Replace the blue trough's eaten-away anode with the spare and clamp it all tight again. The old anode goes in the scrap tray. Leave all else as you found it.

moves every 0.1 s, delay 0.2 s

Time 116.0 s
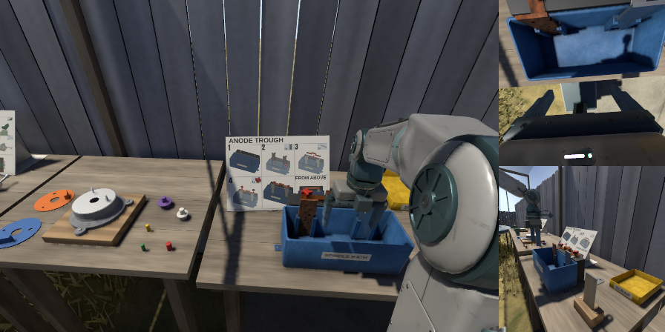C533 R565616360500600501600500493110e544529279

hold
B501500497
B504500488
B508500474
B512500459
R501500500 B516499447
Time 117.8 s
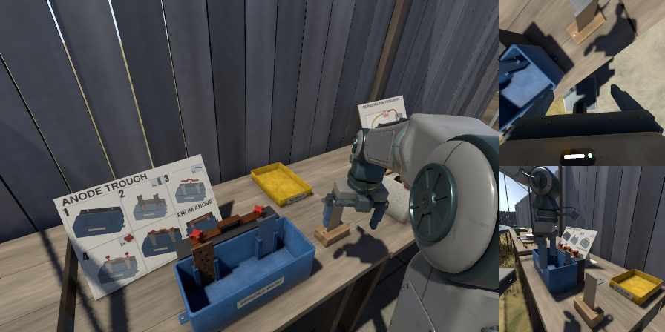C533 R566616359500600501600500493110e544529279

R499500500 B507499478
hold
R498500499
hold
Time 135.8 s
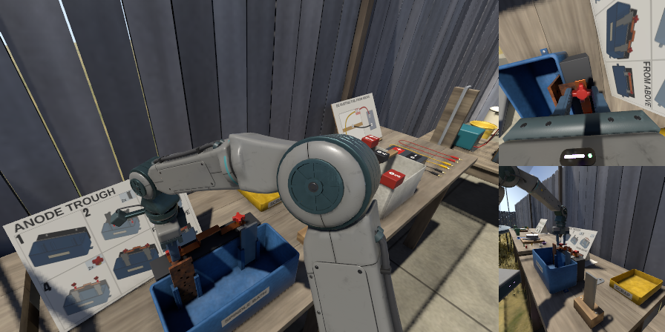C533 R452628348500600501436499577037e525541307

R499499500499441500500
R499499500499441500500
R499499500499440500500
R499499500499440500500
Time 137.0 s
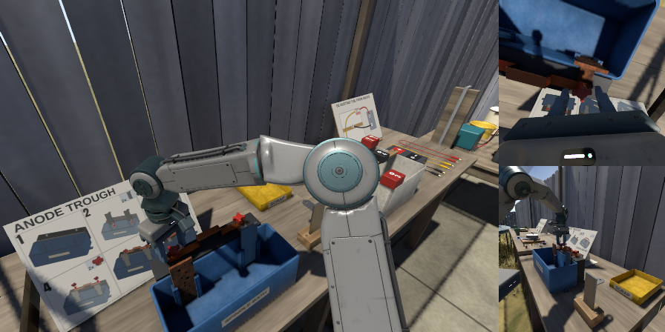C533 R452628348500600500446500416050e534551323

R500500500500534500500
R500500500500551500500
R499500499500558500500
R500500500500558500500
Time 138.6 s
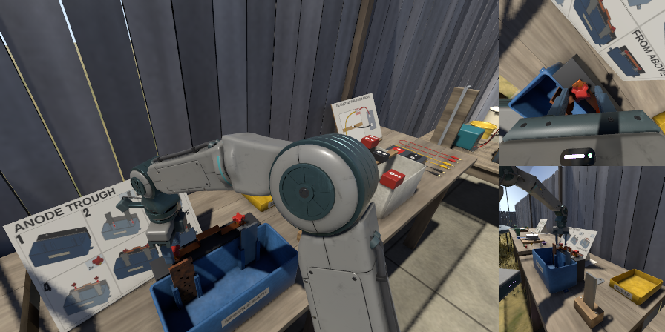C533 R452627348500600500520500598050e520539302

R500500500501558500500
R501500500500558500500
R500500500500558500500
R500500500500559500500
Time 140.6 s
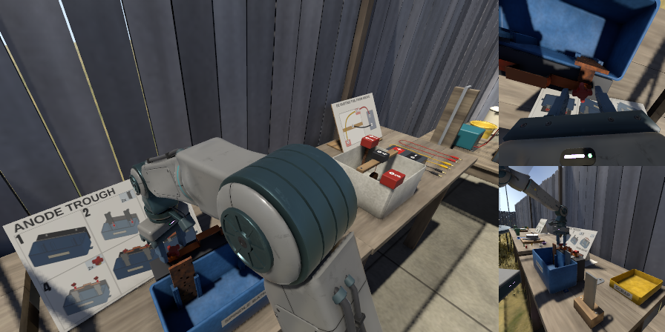C533 R452627348500600500446500416050e508537289

R500500500500499500460
R500500500500500500460
hold
hold
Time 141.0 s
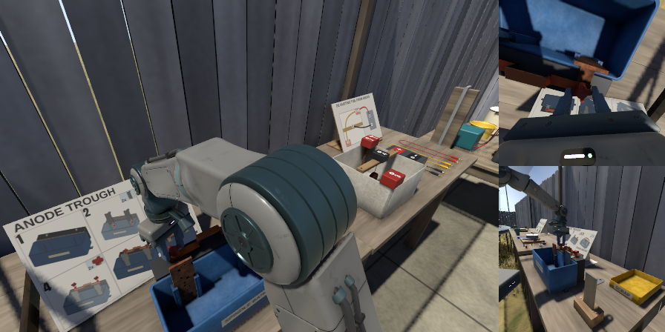C533 R452627348500600500447500415037e508537289

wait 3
R500500500500477500500
R500500500500454500500
R500499500500442500500
R500499500499442501500
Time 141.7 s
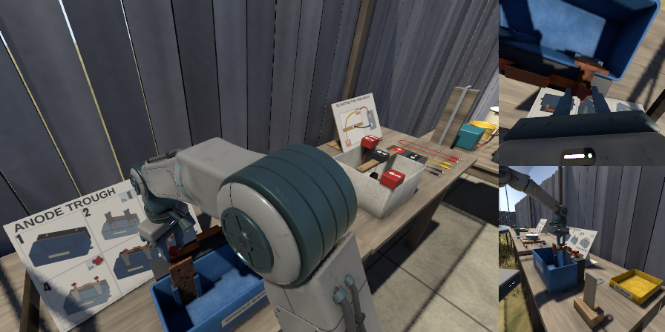C533 R452627348500600500465500406037e509537290

R501499500499442501500
R500499501499442501500
R500499501499442500500
R500499501499441500500e509501511
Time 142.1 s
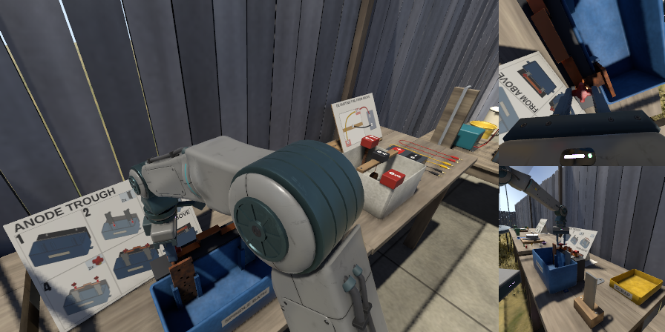C533 R452627348500600500544500410037e512537292

R500499501499441500500
R500499501499442500500
R500499501499442500500
R500499501499442500500
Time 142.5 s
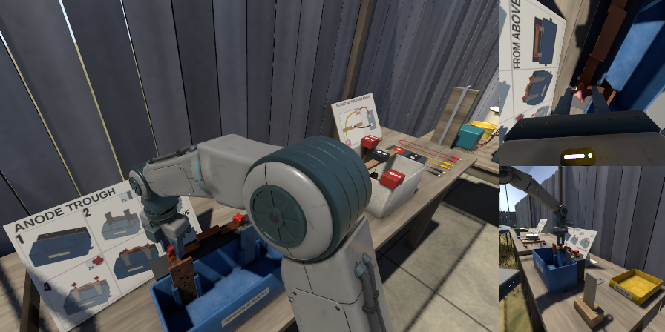C533 R452628348500600501596500472037e515537296

R499499501499442500500
R499499501499441500500
R499499501499441500500
R499499501499441500500
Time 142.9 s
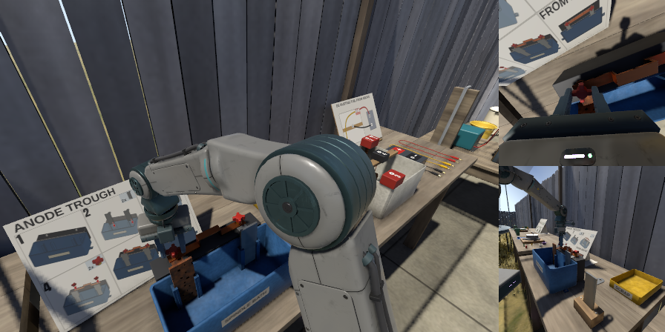C533 R452627348500600500586500551037e518538299

R499499501499442501500
R499499501499442501500
R499499501499442501500
R499499501499441501500
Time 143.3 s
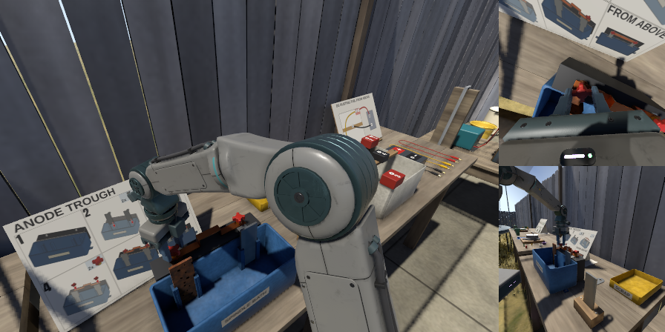C533 R452627348500600501521499598037e521539302

R498499500498441500500
R498499500498442500500
R499499500498442500500
R499499500499442500500e512509518
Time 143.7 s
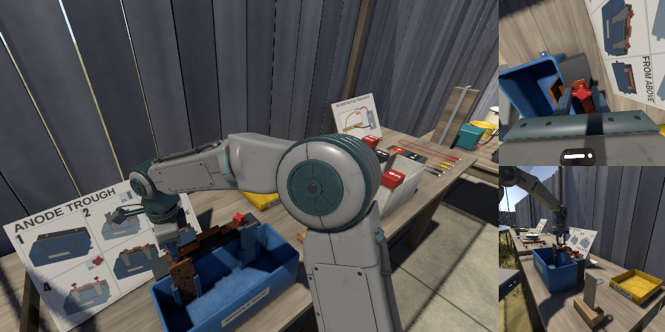C533 R452627348500600501442499582037e524541307

R499499500499441500500
R499499500499441500500
R499499500499442500500
R499499500499442500500
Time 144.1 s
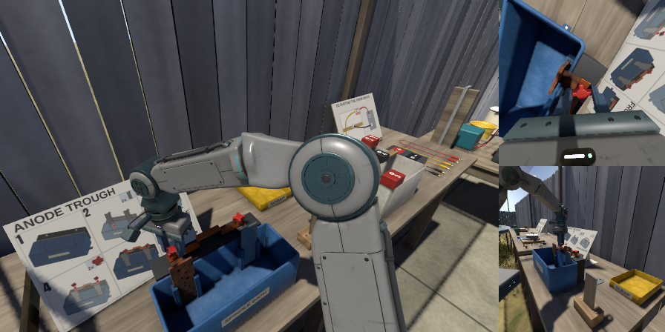C533 R452627348500600501401500513037e529544313

R499499500499442500500
R499499500499444500500
R500498500499458500500
R500498500499475500513
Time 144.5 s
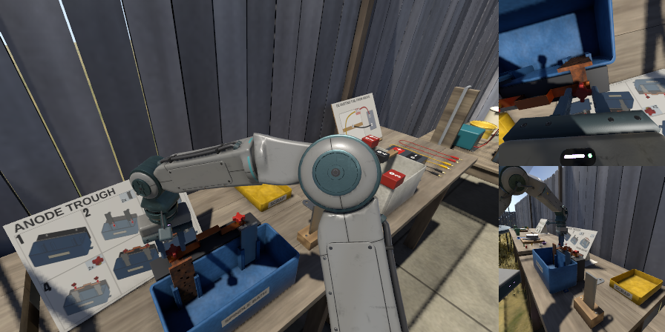C533 R452627348500600500423500437037e533549321

R500499500500490500500
R500499500500497500500
hold
R500500499499504500500
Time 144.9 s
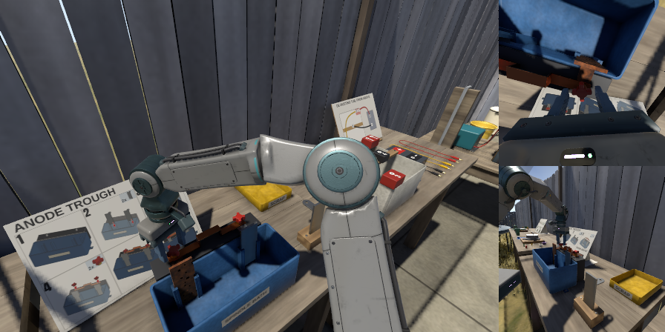C533 R452627348500600501446500416050e534551323

R500501499499523500500
R500500500500544499500
R500500500500556499500
R500500500500558500500
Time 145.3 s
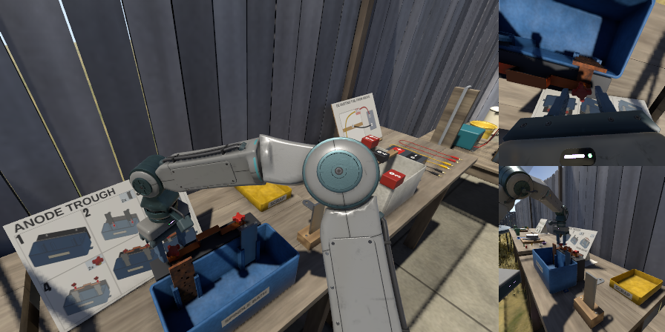C533 R452627348500600500431500428050e532549320

R501500500500558500500
R501499499501558499500
R500500500501558499500
R500500500500558500500
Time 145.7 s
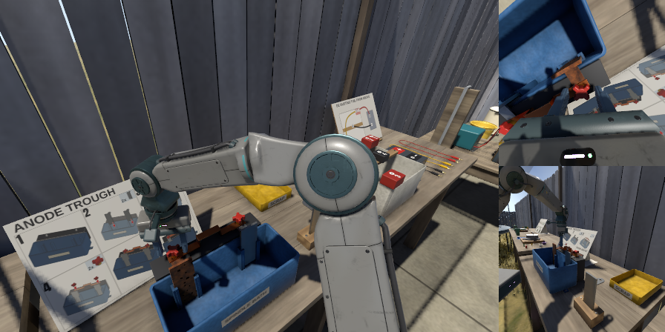C533 R452627348500600499400500502050e528544313

R500500500500558500500
R501500500500559499500
R500500500501558499500
R500500500501558500500
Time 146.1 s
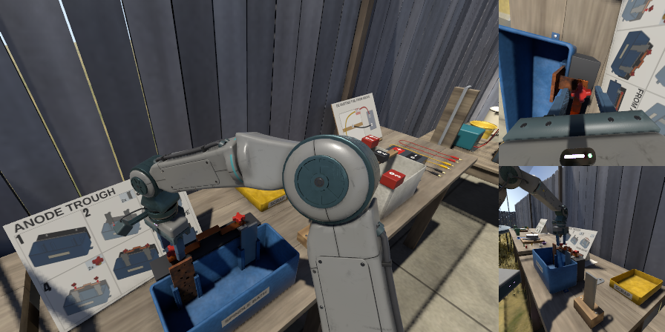C533 R452627348500600500433500574050e524541306

R500499500500558500500
R500499500500559500500
R500500500500558499500
R501500499500558499500e494498493
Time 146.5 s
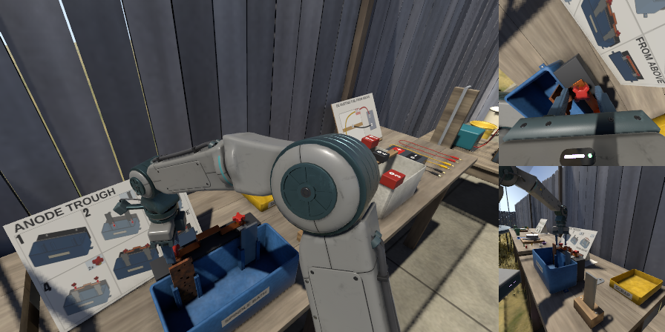C533 R452627348500600500509500600050e520539302

R501500500500558500500
R501500501501559500500
R500500500501558499500
R499500500500558499500
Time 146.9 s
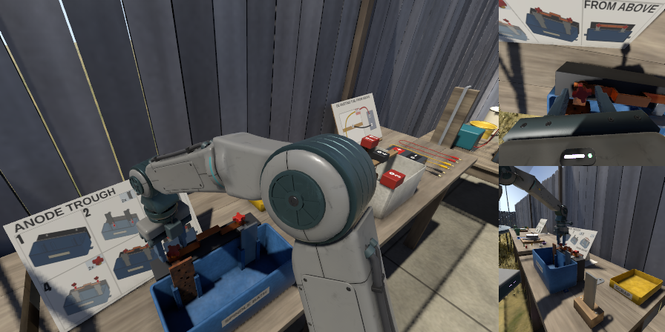C533 R452627348500600500579500561050e517538298

R500500500500558500500
R500500500500558500500
R500500499501558500500
R500500500501558500500
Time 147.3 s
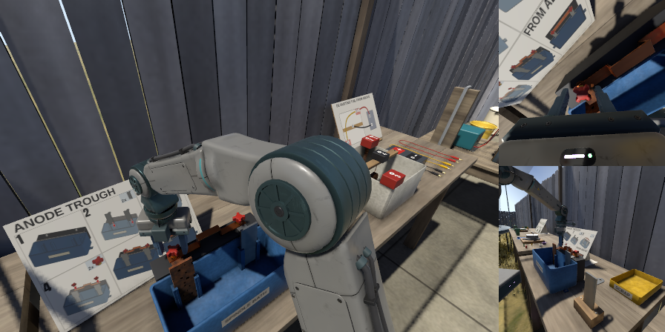C533 R452627348500600500599500483050e514537295

R501500500500558500500
R501499500500559500500
R500500500500559499500
R500500499501558499500
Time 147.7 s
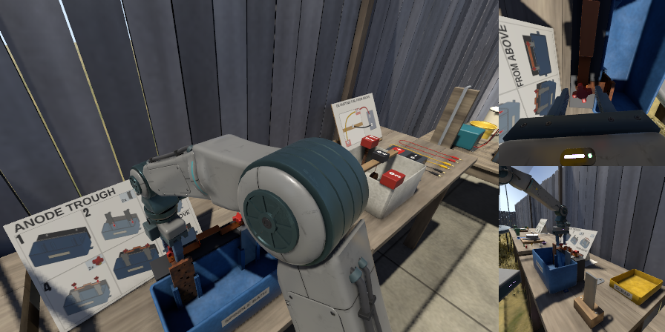C533 R452627348500600500555500416050e512537292

R500500500501558499500
R500499500501555500500
R500499500500541500500
R500500500500525500500
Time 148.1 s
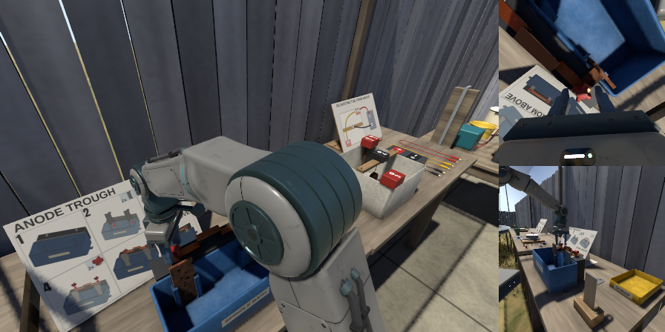C533 R452627348500600500476500403050e509537290

R501500501500511500500
R500500500
hold
R500500500500500500460
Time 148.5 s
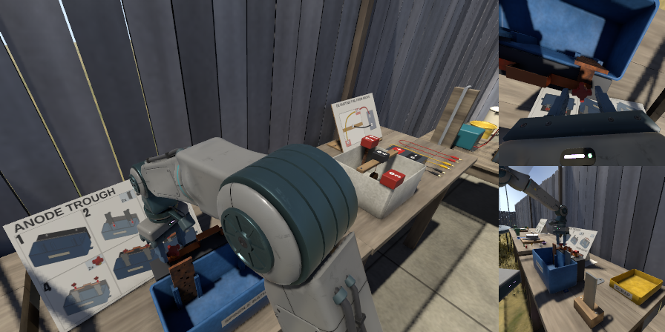C533 R452627348500600500446500416050e508537289

R500500500500500500460
R500500500500500500462
hold
hold
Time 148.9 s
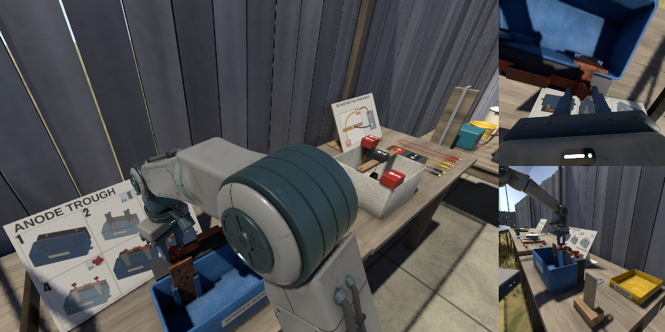C533 R452627348500600500446500416037e508537289

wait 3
R500500500500477500500
R500500500500454500500
R500500500499442500500
R501500500499442501500
R501500500499442501500
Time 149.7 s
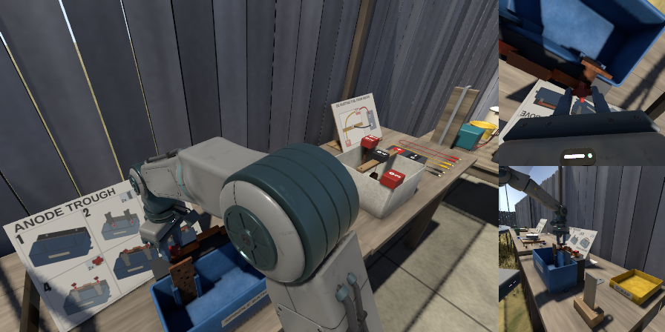C533 R452627348500600500484500401037e510537290

R500500501499442500500
R500500501499441500500
R500500501499441500500
R500500501499442500500
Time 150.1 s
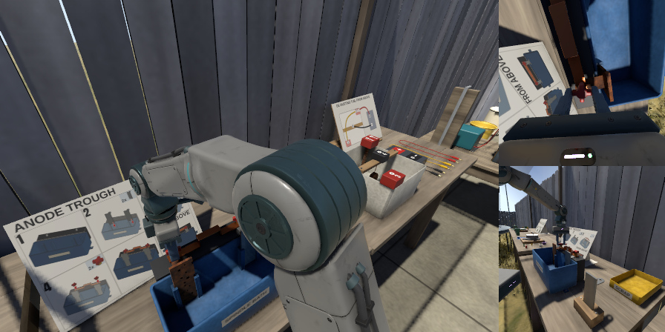C533 R452627348500600500562500421037e512537293

R500500501499442500500e508502511
R500500501499442500500
R500500501499442500500
R499500501499441500500
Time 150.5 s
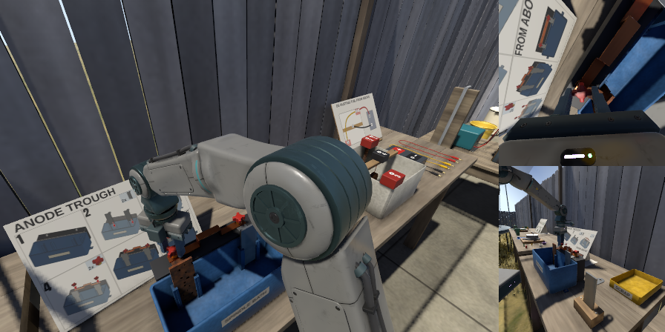C533 R452627348500600500600500492037e516537296

R499500501499441500500
R499500501500442501500
R499500501500442501500
R499500501499442501500
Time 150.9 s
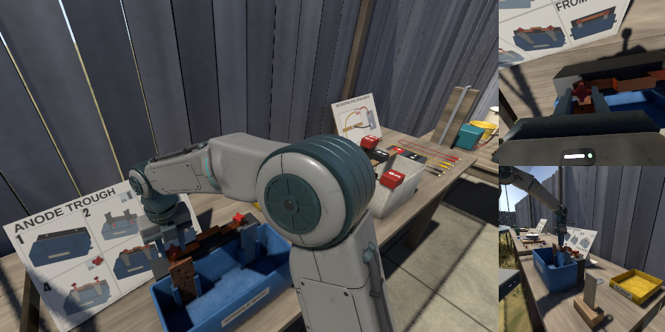C533 R452627348501600500574500568037e518538300

R499500501499441501500
R499500501499441501500
R499500501499442501500
R499500501499442501500
